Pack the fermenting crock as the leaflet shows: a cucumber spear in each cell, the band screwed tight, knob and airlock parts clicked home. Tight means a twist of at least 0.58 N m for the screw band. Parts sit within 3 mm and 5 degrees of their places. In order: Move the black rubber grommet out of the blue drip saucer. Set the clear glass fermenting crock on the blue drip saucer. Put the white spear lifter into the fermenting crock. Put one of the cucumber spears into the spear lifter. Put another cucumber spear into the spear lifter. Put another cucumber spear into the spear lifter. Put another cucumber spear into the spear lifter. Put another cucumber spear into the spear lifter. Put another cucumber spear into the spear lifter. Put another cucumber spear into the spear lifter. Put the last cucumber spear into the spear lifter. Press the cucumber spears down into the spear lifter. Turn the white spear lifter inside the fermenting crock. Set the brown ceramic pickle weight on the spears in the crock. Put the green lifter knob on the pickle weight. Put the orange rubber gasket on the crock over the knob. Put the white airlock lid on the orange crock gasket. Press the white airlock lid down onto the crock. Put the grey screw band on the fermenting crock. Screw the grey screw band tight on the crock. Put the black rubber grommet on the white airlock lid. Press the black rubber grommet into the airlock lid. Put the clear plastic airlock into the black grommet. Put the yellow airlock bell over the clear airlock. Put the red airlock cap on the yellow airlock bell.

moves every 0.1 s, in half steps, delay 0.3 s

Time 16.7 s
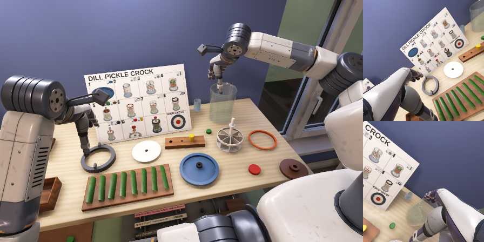C539 R531597425500600500481500598096t515488623i521606624m504606625r487607622l472604602e614568380 L433595350500600500519500402096t515512623i521394624m504394625r487393622l472396602e427604268

hold
R500496500 L500496500
R500486500e500486500 L500486500e500486500
R500472500e500470500 L500472500e500472500
R500456500e500458500 L500458500e500458500
R501448498e498452499 L501448498e500448500
R500444500e499450497 L500442500e500444500
R500448500e498452499 L500448500e500448500
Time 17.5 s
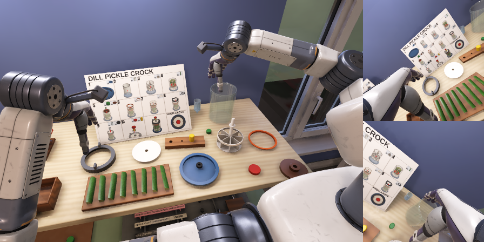C539 R531594425500600500481500598096t515488623i521606624m504606625r487607622l472604602e614565379 L433592350500600500519500402096t515512623i521394624m504394625r487393622l472396602e427601268

R500454500e500454500 L500456500e500456500
R500456500e500454500 L500458500e500458500
R500456500e500454500 L500456500e500456500
R500456500e500456500 L500456500e500456500
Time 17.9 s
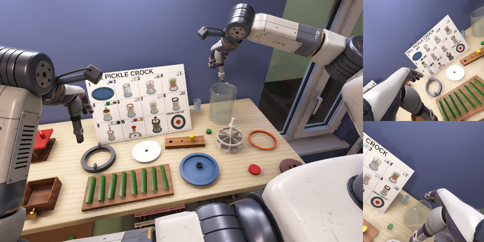C539 R531583425500600500481500598096t515488623i521606624m504606625r487607622l472604602e614555379 L433582350500600500519500402096t515512623i521394624m504394625r487393622l472396602e427590268

R500456500e500456500 L500456500e500456500
R500456500e500456500 L500456500e500456500
R500456500e500456500 L500456500e500456500
R500458500e500458500 L500456500e500456500
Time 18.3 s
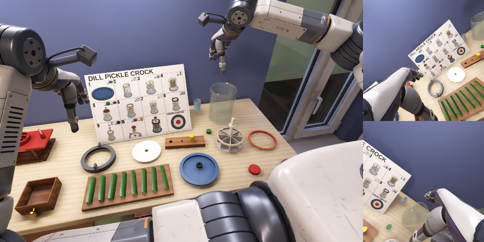C539 R531573425500600500481500598096t515488623i521606624m504606625r487607622l472604602e614544379 L433572350500600500519500402096t515512623i521394624m504394625r487393622l472396602e427580268

R500460500e500458500 L500458500e500458500
R500464500e502460501 L500464500e500464500
R500474500e503468503 L500476500e500474500
L500490500
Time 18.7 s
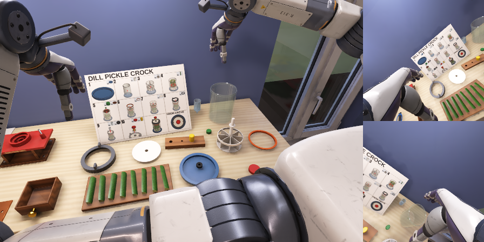C539 R531566425500600500481500598096t515488623i521606624m504606625r487607622l472604602e614538379 L433564350500600500519500402096t515512623i521394624m504394625r487393622l472396602e427573268

hold
hold
hold
hold
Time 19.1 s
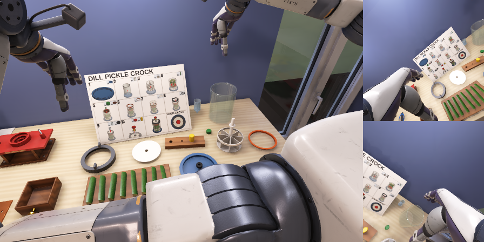C539 R531561425500600500481500598096t515488623i521606624m504606625r487607622l472604602e614532380 L433559350500600500519500402096t515512623i521394624m504394625r487393622l472396602e427568268

hold
R500498500 B500505506
B500517521
B500531539
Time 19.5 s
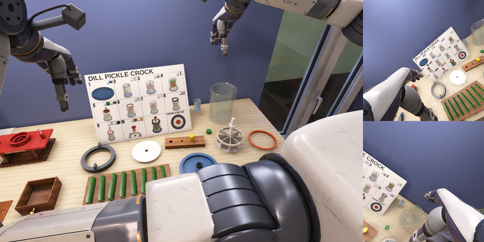C539 R531561425500600500481500598096t515488623i521606624m504606625r487607622l472604602e614532380 L433559350500600500519500402096t515512623i521394624m504394625r487393622l472396602e427568268

B501541551
B503545555
B504541550
B504529536
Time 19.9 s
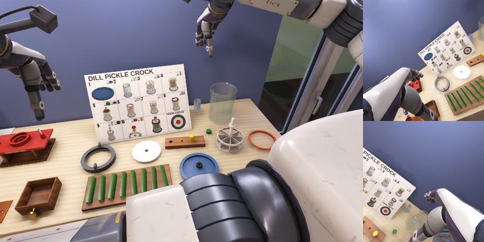C539 R512561420499600500474500596096t515488623i521606624m504606625r487607622l472604602e602532381 L421558337499600500527500404096t515512623i521394624m504394625r487393622l472396602e421568258

B502512516
hold
hold
hold
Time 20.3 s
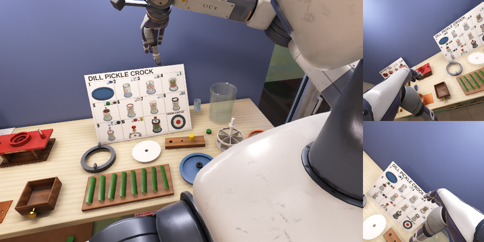C539 R473561408501600500461500592096t515488623i521606624m504606625r487607622l472604602e568532382 L394560314501600501539500408096t515512623i521394624m504394625r487393622l472396602e408568234

hold
hold
hold
hold
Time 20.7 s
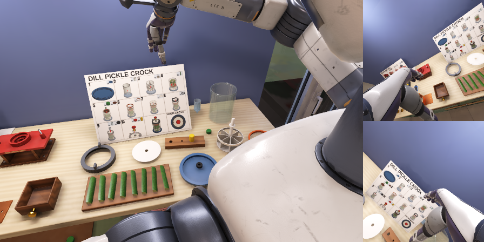C539 R478561409500600500462500592096t515488623i521606624m504606625r487607622l472604602e568532382 L398559315500600500539500408096t515512623i521394624m504394625r487393622l472396602e408568234

hold
hold
hold
E499500
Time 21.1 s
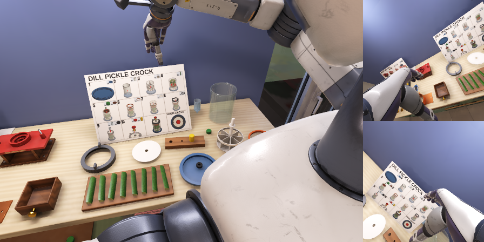C539 R477561409500600500461500592096t515488623i521606624m504606625r487607622l472604602e568532382 L397559315500600500539500408096t515512623i521394624m504394625r487393622l472396602e408568233

E484505
E457514
E430523
E418526
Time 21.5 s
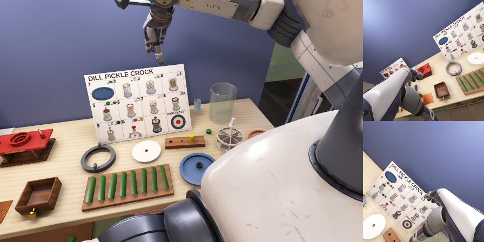C539 R476561409500600500461500592096t515488623i521606624m504606625r487607622l472604602e568532382 L397559315500600500539500408096t515512623i521394624m504394625r487393622l472396602e408568233

E427523
hold
hold
hold
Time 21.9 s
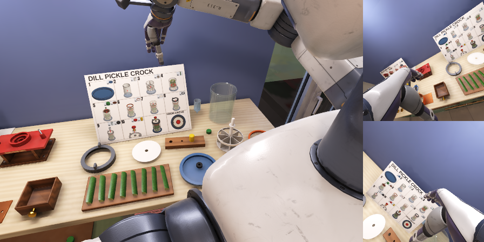C539 R477561409500600500461500592096t515488623i521606624m504606625r487607622l472604602e568532382 L397559315500600500539500408096t515512623i521394624m504394625r487393622l472396602e408568233

hold
hold
hold
hold
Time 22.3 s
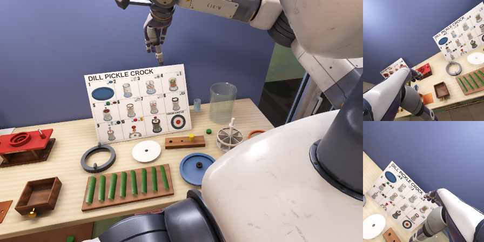C539 R477561409500600500461500592096t515488623i521606624m504606625r487607622l472604602e568532382 L397559315500600500539500408096t515512623i521394624m504394625r487393622l472396602e408568233

hold
R500502498498500501500
R499506496495502503500
R496510491491502504500
R494514484484504506500e500504502
R491520477477504509500e503504503
R490522473473506510500e503508505
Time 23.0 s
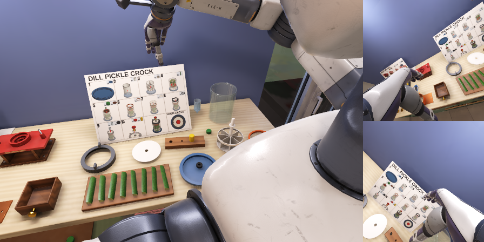C539 R477561408499600498462502593096t515488623i521606624m504606625r487607622l472604602e568532382 L397559315500600500539500408096t515512623i521394624m504394625r487393622l472396602e408568233

R490524467469508511500e502514507
R487526460464512514500e502516507
R487526453457514514500e504516507
R486522449451516515500e504520509
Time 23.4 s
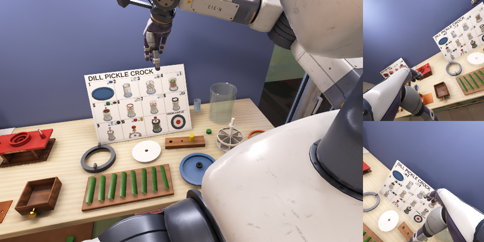C539 R475565403493598482465514593096t515488623i521606624m504606625r487607622l472604602e568533383 L397559315500600500539500408096t515512623i521394624m504394625r487393622l472396602e408568233

R485518445445518513500e504520509
R486514441441520514500e508520510
R484508438436522511500e506526510
R485500437432524510500e508528510
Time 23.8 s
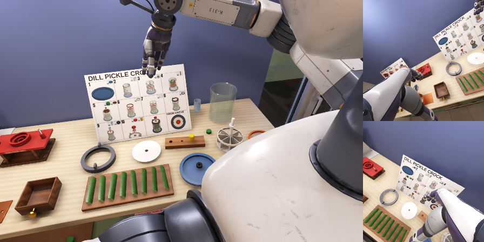C539 R471569392480587455471538588096t515488623i521606624m504606625r487607622l472604602e569537384 L397559315500600500539500408096t515512623i521394624m504394625r487393622l472396602e408568233

R485490437424528508500e510528511
R486480441420530505500e512528511
R489470446416530500500e510532511
R489462452412530497500e510534511
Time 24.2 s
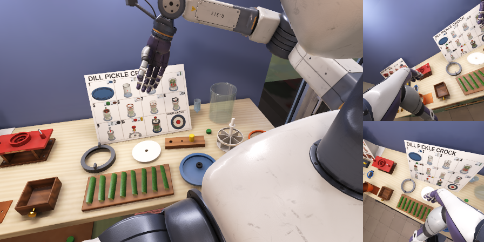C539 R467569377462553424481576562096t515488623i521606624m504606625r487607622l472604602e571543387 L397559315500600500539500408096t515512623i521394624m504394625r487393622l472396602e408568233

R487450460406530496500e514536510
R482438471401532492500e512538509
R479426487393536490500e514540510
R472414504385542490500e522538510
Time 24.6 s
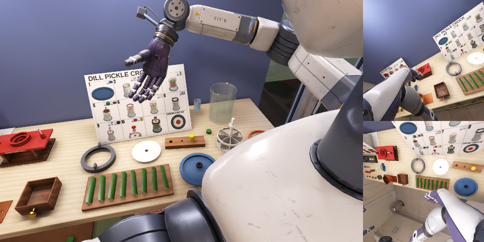C539 R464561368447511416489597520096t515488623i521606624m504606625r487607622l472604602e573547388 L397559315500600500539500408096t515512623i521394624m504394625r487393622l472396602e408568233

R467412525381546489500e527542509
R469420542382548485500e525538508
R474438555389544483500e525536506
R481458561395540483500e523532506
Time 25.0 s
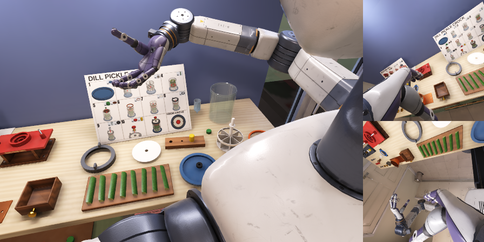C539 R458544367427461444491587451096t515488623i521606624m504606625r487607622l472604602e576554390 L397559315500600500539500408096t515512623i521394624m504394625r487393622l472396602e408568233

R486476565400538482500e526532504
R495494563404536479500
R502512560407534477500
R507526555409532478500
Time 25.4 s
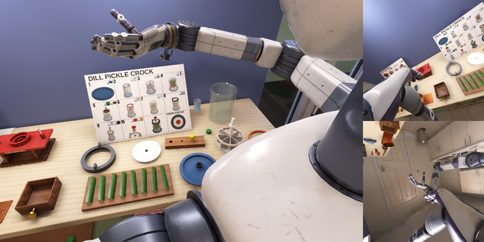C539 R453532380413451505477532408096t515488623i521606624m504606625r487607622l472604602e580561391 L397559315500600500539500408096t515512623i521394624m504394625r487393622l472396602e408568233

R512542550411530476500
R519556542411530476500
R527566533414528475500
R534576523416528473500e525522500
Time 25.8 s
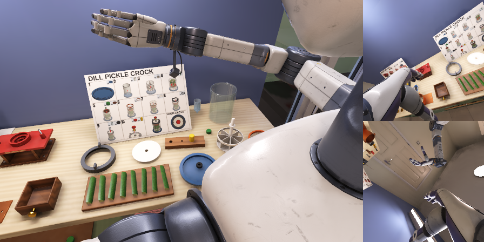C539 R453536393414483548456478413096t515488623i521606624m504606625r487607622l472604602e585566392 L397559315500600500539500408096t515512623i521394624m504394625r487393622l472396602e408568233

R538580511420528472500e525516500
R543584500424528473500e523518499
R547584491429528472500
R553584484433528471500
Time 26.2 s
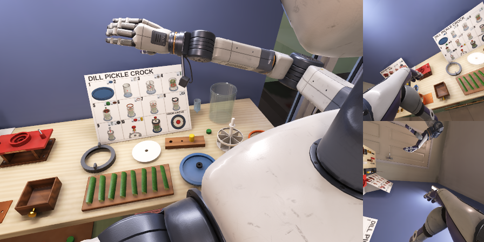C539 R459552400426531560435445448096t515488623i521606624m504606625r487607622l472604602e589570392 L397559315500600500539500408096t515512623i521394624m504394625r487393622l472396602e408568233

R557582479437526470500
R560578474444526470500e517514498
R561572468450526469500e515516498
R562566466456524471500e515514498
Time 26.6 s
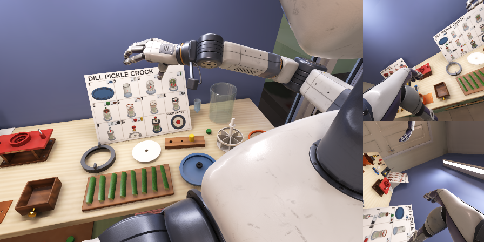C539 R470570398446570547418443490096t515488623i521606624m504606625r487607622l472604602e593574392 L397559315500600500539500408096t515512623i521394624m504394625r487393622l472396602e408568233

R562558466460524472500e513506499
R560552467464522473500e513510499
R557544469469520474500e511510498
R555538470475518475500e511508498
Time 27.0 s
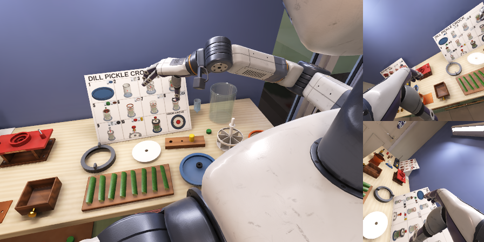C539 R483585391468591527410462521096t515488623i521606624m504606625r487607622l472604602e596577391 L397559315500600500539500408096t515512623i521394624m504394625r487393622l472396602e408568233

R550532473479516478500e511506498
R543526478482514481500e506504499
R538522480485512484500e504502499
R530516485489510485500e504500501
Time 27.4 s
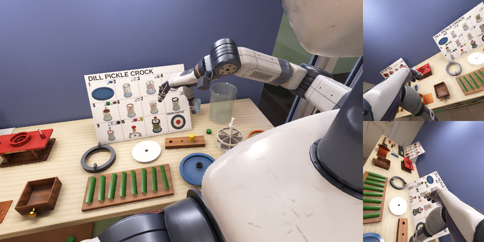C539 R495594384487599511410484539096t515488623i521606624m504606625r487607622l472604602e599579391 L397559315500600500539500408096t515512623i521394624m504394625r487393622l472396602e408568233

R523512489492506490500e502502499
R516508492496504493500
hold
R502500499
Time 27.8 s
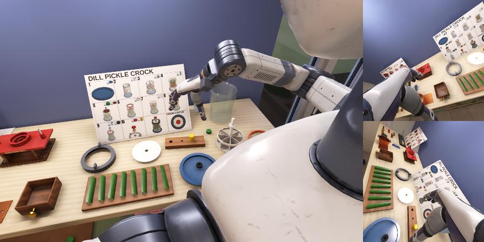C539 R502598380498600502412497548096t515488623i521606624m504606625r487607622l472604602e600579390 L397559315500600500539500408096t515512623i521394624m504394625r487393622l472396602e408568233

R500500500
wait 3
R500500500498500500500 L500504502
L501512504
L502524511499502498500
L502534515499504496500e499524504
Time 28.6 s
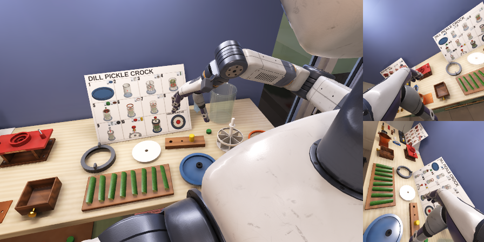C539 R504599379500600500413500549096t515488623i521606624m504606625r487607622l472604602e600580390 L397559315500600500539500408096t515512623i521394624m504394625r487393622l472396602e408568233

L503542521499506496500e498532508
L508550527501508496500e499538514
L516556535499510496500e498538516
L524562543499512496500e498544526
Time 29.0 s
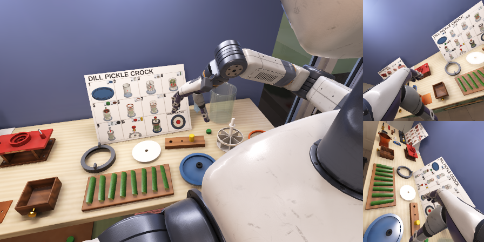C539 R504599379500600500413500549096t515488623i521606624m504606625r487607622l472604602e600580390 L397563317502600499538499407096t515512623i521394624m504394625r487393622l472396602e408570234

L533564551500514498500e498544533
L541564559500518498500e497544536
L552564564500522498500e497544545
L560558566502524499500e498540551
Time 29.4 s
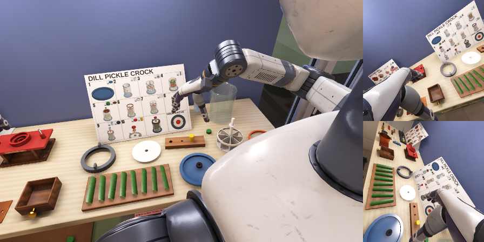C539 R504599379500600500413500549096t515488623i521606624m504606625r487607622l472604602e600580390 L400574323504600499532497405096t515512623i521394624m504394625r487393622l472396602e408577237

L568552566502526499500
L574546566502526500500
L577538562501526502500e497520555
L576532558503526503500e498516551
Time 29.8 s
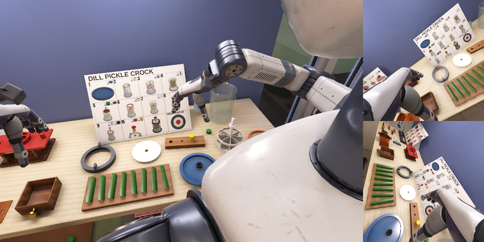C539 R504599379500600500413500549096t515488623i521606624m504606625r487607622l472604602e600580390 L410587335505600498518497402096t515512623i521394624m504394625r487393622l472396602e407585246

L572528549503524503500e499510545
L566522541503522505500e500508541
L556516530503520505500e501502537
L546512524503516503500e502502527
